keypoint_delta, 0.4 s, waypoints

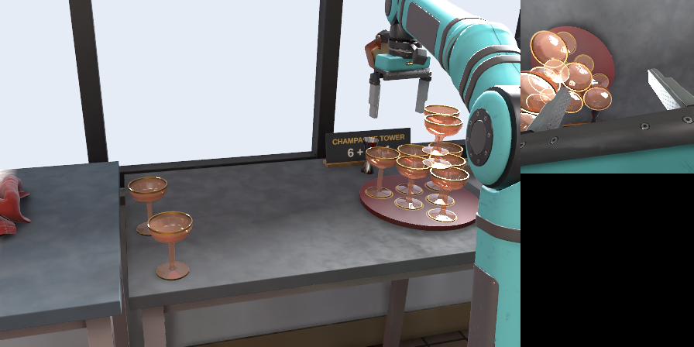R 308 321 1128, 0 100 0, -94 0 -35, 110. Camera 600, 1 39 92, 100 -1 0

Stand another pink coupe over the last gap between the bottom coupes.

R349534429493501515506500487
